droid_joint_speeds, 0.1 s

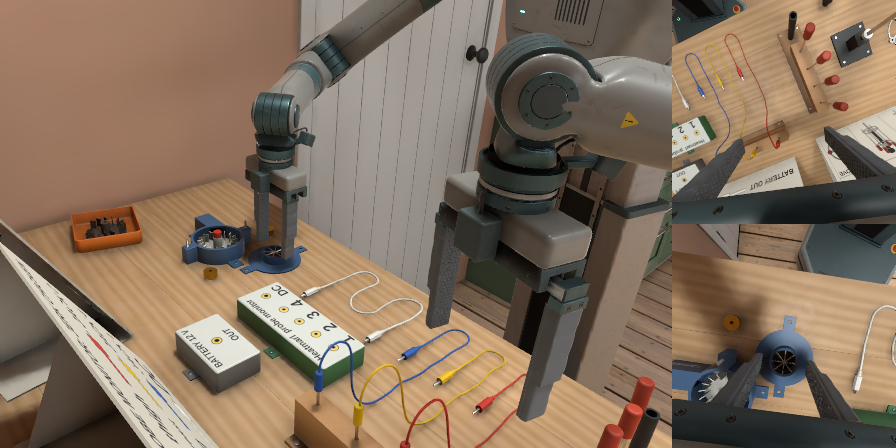R joints 41 31 -64 95 49 -89 39, 554 -173 838, 0 0 -100, -27 96 0, 70. L joints 50 57 -48 100 70 -99 33, 579 428 1036, 0 0 -100, 0 100 0, 128. Torso joints 886. Base. Camera 915 746 1396, -42 -78 -46, -89 45 5

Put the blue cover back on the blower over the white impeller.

[-0.06, -0.04, -0.02, -0.13, -0.06, 0.11, -0.06, 0.45, 0.00, 0.00, 0.00, 0.00, 0.00, 0.00, 0.00, 0.00, 0.000, 0.000, 0.000, 0.00]
